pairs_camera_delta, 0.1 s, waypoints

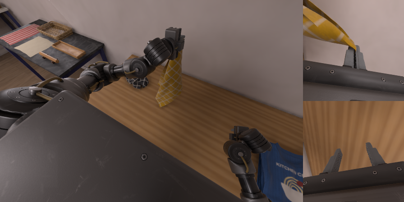R 457 200 651, 27 22 94, -15 97 -18, 59. L 138 -285 534, 57 -56 60, -2 -73 -68, 2. Base. Head 31 57. Camera 1627, 0 -54 -84

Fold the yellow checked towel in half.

R: position x=+0 y=+0 z=+0 rotation rx=-0.2 ry=+0.0 rz=+0.3 | L: position x=+55 y=-7 z=-36 rotation rx=+1.8 ry=+7.2 rz=-0.7 grip=-2 | base forward=+0 left=+0 turn_left=+0.0 | head pan=-0.3 tilt=+0.0
